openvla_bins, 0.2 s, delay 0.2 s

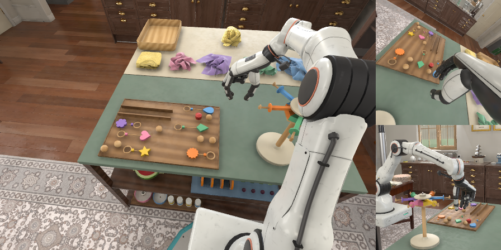R 223 -129 807, 4 69 72, -95 -20 24, 44, tips 21 34 176, 34 99 178, 9 99 178, -14 57 94, -31 56 85. Base. Camera 1513, 0 -61 -79

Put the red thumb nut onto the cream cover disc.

119 128 133 130 120 121 83 128 128 128 128 128 128 128 128 128 128 128 128 128 128 128 128 128 128
